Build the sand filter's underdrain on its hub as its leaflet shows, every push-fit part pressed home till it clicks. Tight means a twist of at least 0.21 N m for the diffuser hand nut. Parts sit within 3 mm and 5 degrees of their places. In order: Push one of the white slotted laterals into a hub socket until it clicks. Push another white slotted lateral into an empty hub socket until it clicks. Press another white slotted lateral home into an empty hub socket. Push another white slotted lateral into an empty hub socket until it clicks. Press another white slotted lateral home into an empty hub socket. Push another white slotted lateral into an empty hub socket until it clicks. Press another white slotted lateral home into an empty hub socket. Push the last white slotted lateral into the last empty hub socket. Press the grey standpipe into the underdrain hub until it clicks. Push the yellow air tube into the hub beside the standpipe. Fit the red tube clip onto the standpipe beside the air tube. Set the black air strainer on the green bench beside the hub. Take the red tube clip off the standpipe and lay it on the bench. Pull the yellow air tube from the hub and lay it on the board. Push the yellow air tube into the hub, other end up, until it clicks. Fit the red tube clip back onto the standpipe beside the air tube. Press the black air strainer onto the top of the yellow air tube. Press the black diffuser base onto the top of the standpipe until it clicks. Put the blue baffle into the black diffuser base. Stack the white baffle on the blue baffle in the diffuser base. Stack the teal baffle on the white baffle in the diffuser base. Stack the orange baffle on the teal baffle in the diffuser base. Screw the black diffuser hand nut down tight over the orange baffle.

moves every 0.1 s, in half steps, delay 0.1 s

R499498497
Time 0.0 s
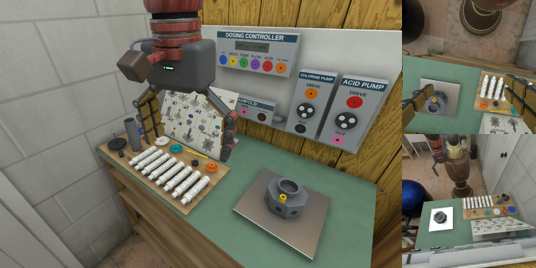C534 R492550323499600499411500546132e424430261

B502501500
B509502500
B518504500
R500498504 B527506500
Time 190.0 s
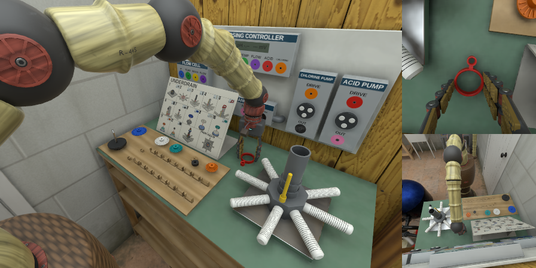C534 R547633413501600500414501551058e486504350

hold
hold
hold
hold
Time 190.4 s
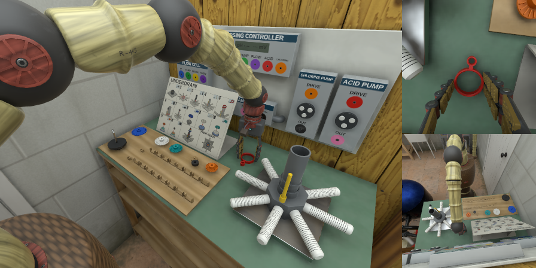C534 R547634413501600500414501551065e486504350

hold
R498494499
R498492499
R498480499
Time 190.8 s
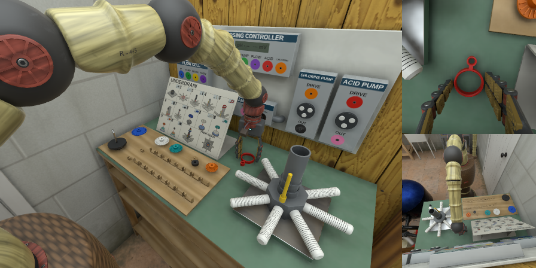C534 R547634413501600500414501551068e486504350

R498460499
R496428498503502499500
R496400496504504497500
R496374489508506493500
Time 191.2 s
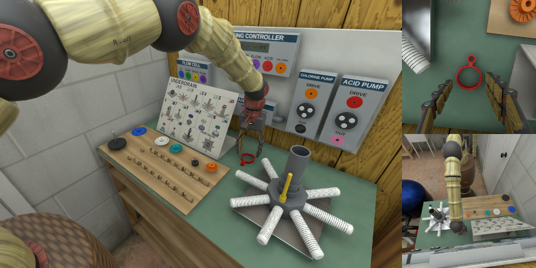C534 R547622413502600501414501552068e483495348

R495366478512508490500
R495364460516512486500
R494374444517514484500
R495386428520514481500
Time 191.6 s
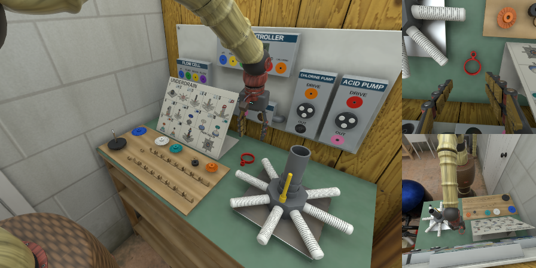C534 R547595406512599511419503558068e474470335

R494402417521514479500
R492418403523518476500
R492428394527520473500
R491440382529520468500
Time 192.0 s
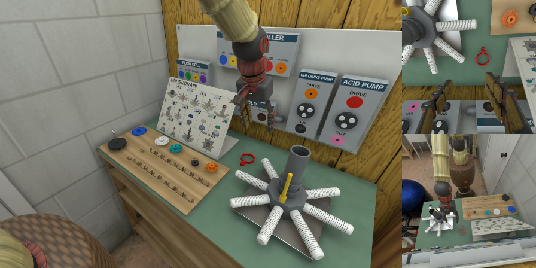C534 R546578388531592526427505568068e460451315

R492444376531522464500
R492460398526518470500
R493474437517512479500
R499488462509506487500
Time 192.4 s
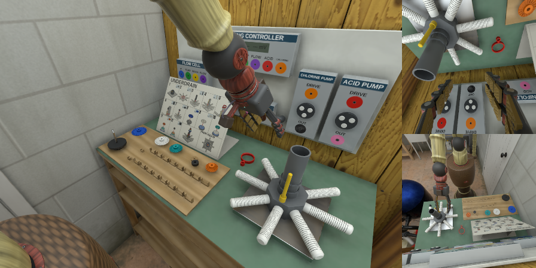C534 R544570368552577537437505578068e448443300

R503492466505506489500
R502490461507508490500
R498488459508508488500
R495488460509506487500
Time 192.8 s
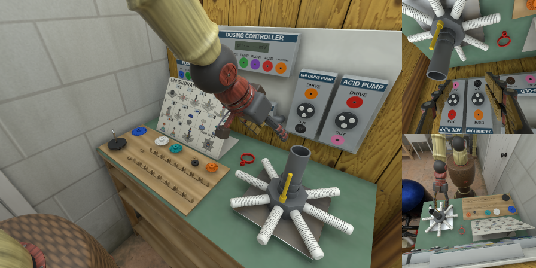C534 R545569361559571538441506581068e443443295

R496490462508506488500
R495494473509504491500
R498498481506504492500
R500502478504504491500
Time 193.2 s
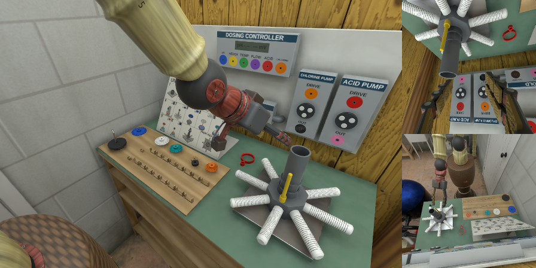C534 R544568356565564540444505583068e441443293

R502502474504506491500
R499502475506504492500
R497502479506504492500
R496504480504504491500
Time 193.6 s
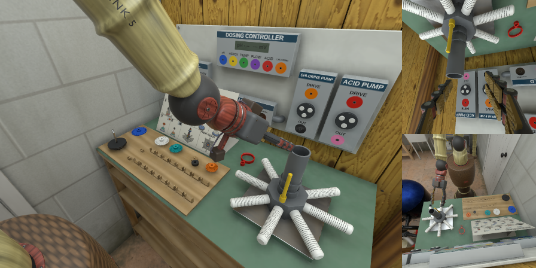C534 R544569351570559540447505585068e441445292

R497502483504504491500
R498502481505504494500
R496502480505502494500
R497500479504502491500
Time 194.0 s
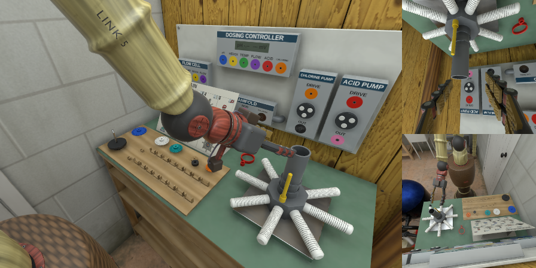C534 R544570348574553541449505586068e442446291

R496502480504504491500
R496502480506504492500
R498518477510504485500
R497540470516504477500
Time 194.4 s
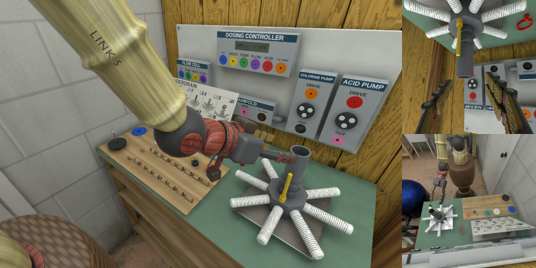C534 R544572344579546541452504588068e444449291

R497558465520504469500
R497556470520502468500
R497554479519500471500
R497548487518498473500
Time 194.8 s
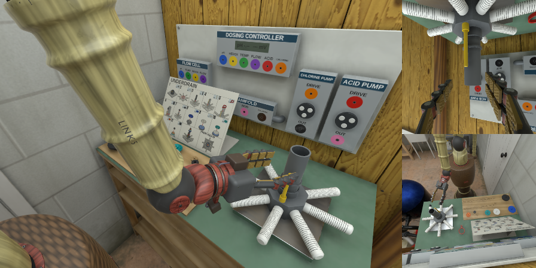C534 R544583338586524545454502589068e458466296

R495548491515500474500
R495546493515500474500
R496542496513500478500
R495530497511498483500
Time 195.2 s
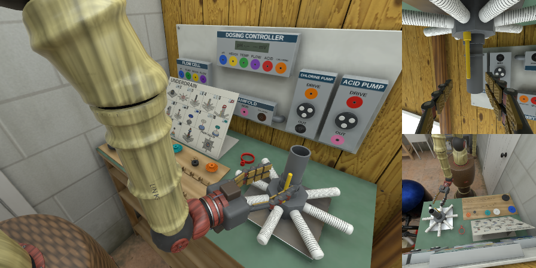C534 R544593337589504546454500589068e470487299

R496512498
Re432526475
Re429514476
hold
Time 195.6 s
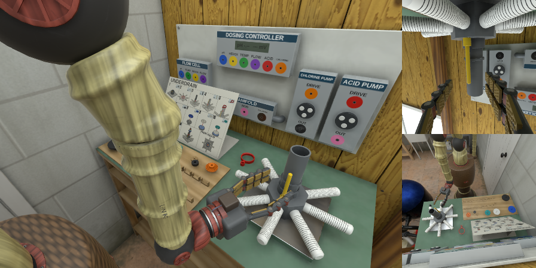C534 R544595337588499547453500588068e469492299

hold
Re449514481
Re449514481
hold
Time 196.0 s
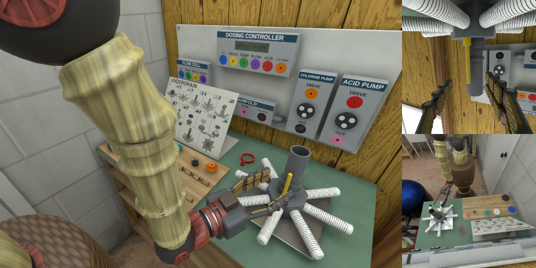C534 R544595337588500547453500588068e470492299

hold
R496496498500500500460
R496496498500500500460
R498496499500500500460
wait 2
R496498500501500498460
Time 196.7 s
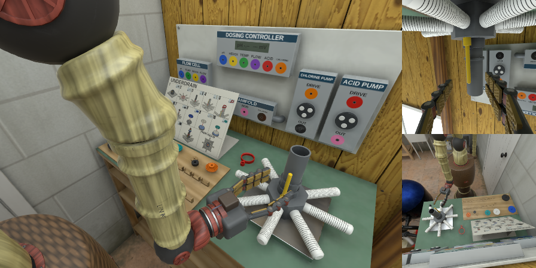C534 R544595337588500547453500588064e469492299

R496498500501500498462
hold
R498494499
hold
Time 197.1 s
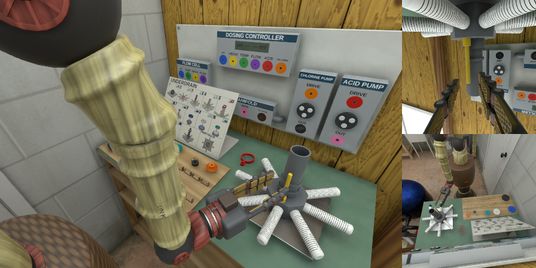C534 R544595337588499547453500588031e470492299

hold
hold
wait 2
R518498509e513504509
R539498517e522504515
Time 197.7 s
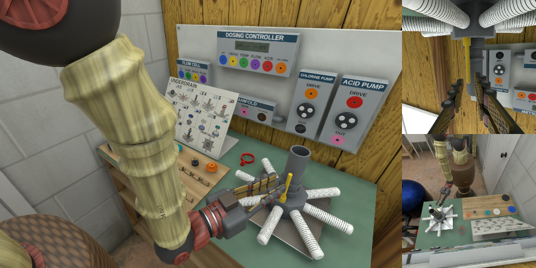C534 R545595338588499547453500588023e470492299

R546500520499502502500
R536500518
R518496509
hold
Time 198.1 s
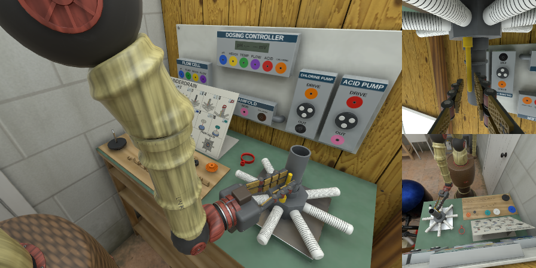C534 R553596342589500546454500589023e473493301

hold
hold
hold
R497498501500500500477
hold
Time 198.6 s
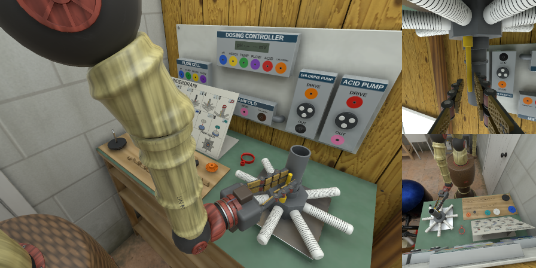C534 R553596341589500546454500589023e473493301

hold
hold
hold
R498496499
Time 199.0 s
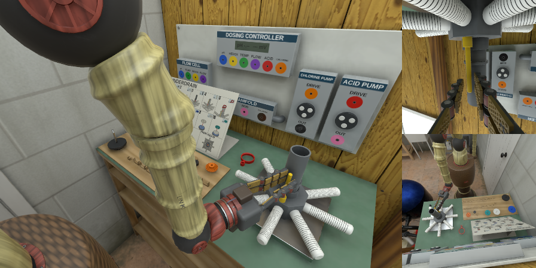C534 R553596341589500546454500589019e473493301

hold
hold
hold
hold
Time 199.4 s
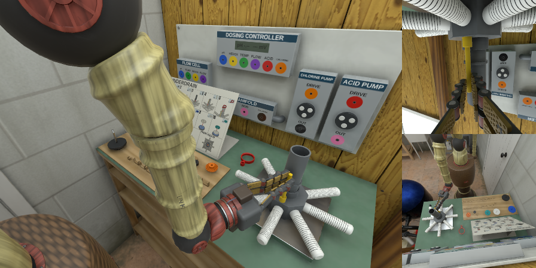C534 R553596342589500546454500589009e473493301

hold
hold
R498492499
R498484499
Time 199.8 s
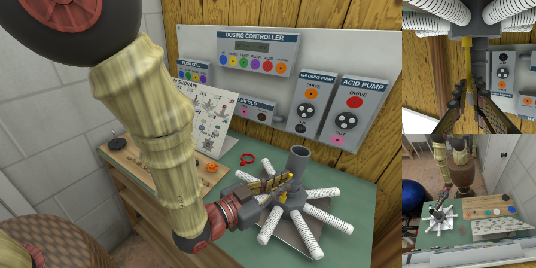C534 R553596342589500546454500589009e473493301

R496476498
R496468498
R497456496
R496462498
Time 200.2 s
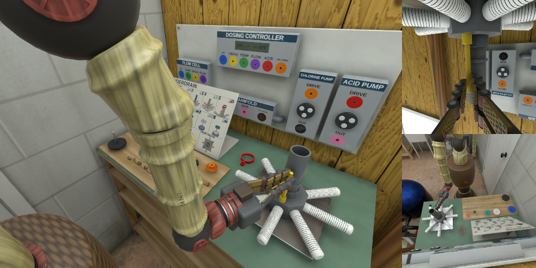C534 R553592342589500546454500589009e471489300

R500470500
R499482502
hold
R498496499501500498500
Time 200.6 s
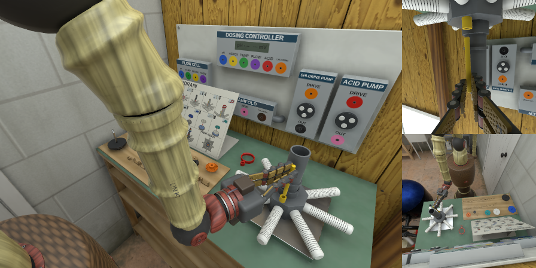C534 R553588341589501546454500589009e470486300

R498496499
hold
R494496499499500502500
R485498499493498505500
